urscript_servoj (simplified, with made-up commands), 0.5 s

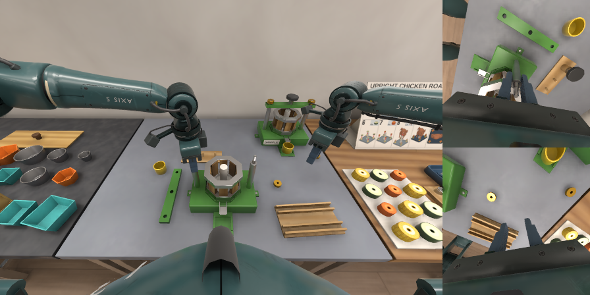R joints 107 56 -115 97 -82 78 -6, 475 -306 149, 0 0 -100, 70 -72 0, 36. L joints 107 28 -110 105 -78 75 -2, 427 83 162, 0 0 -100, 97 25 0, 18. Torso joints 445. Base. Head 0 43. Camera 112 0 528, 73 0 -68, 0 -100 0
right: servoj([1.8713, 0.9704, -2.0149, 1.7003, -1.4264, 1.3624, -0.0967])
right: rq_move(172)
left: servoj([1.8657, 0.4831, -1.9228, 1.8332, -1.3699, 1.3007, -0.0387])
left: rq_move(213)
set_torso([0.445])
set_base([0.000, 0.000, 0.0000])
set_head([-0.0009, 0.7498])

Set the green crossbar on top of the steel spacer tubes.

left: rq_move(180)
set_base([0.000, 0.000, 0.0001])
